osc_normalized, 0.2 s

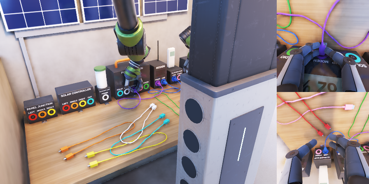R 412 -344 131, 17 0 -99, 0 100 0, 31, tips 0 -24 145, 12 23 146, -12 23 147. L 550 -45 45, 7 -10 -99, 5 99 -10, 9, tips 0 11 143, 12 -15 146, -12 -15 146. Base. Camera -451 439 584, 80 -41 -45, -47 -88 -4

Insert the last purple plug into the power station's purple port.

[0.000, 0.000, 0.000, 0.000, 0.000, 0.000, 0.51, 0.000, 0.000, 0.000, 0.000, 0.000, 0.000, 0.000, 0.000, 0.000, -0.021, -0.001, 0.000, 0.000, 0.000, 0.000, 1.00, 0.000, 0.000, 0.000, 0.000, 0.000, 0.000, 0.000, 0.000, 0.000, -0.002, 0.000, 0.000]
